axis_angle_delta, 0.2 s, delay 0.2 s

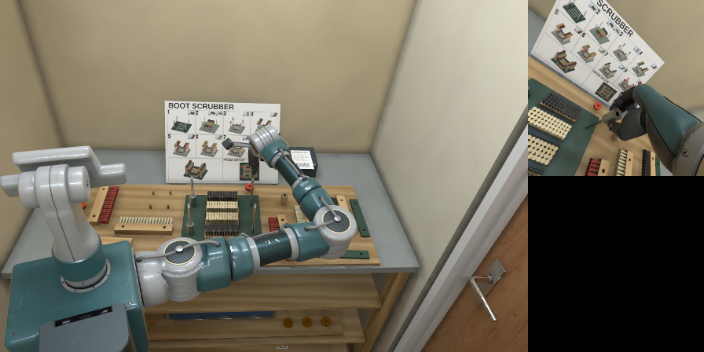R 483 -486 191, 5 -2 -100, 96 -29 5, 13, tips 16 34 123, 23 64 125, 5 61 125, -10 43 56, -22 41 51. Base. Camera -437 -106 996, 70 -32 -64, -36 -93 7

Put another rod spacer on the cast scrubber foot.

position: -0.1 -0.1 -2.9; rotation: 0.96 -0.29 -0.05 0.6; gripper: 0.0; thumb: 0.1 2.3 -0.9; index: -0.3 -1.7 -0.6; middle: 0.0 -0.9 -0.4; ring: 0.0 0.0 0.0; little: 0.1 0.0 0.0
base: 0.0 0.0 0.0
